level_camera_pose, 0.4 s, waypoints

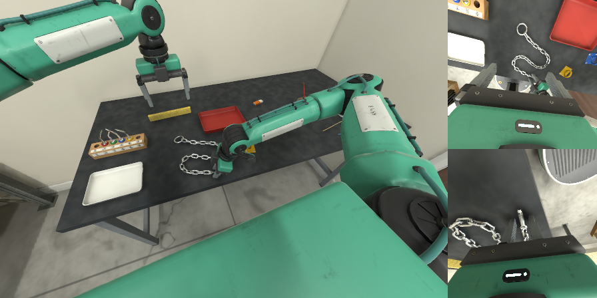R -33 535 319, -34 94 0, 4 1 -100, 28. L -180 277 443, 0 100 0, 93 0 37, 110. Camera 552, 0 77 63, 100 0 0
R492634330466594500504501400028 L455569361500600500593500537110

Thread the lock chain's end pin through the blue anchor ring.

hold
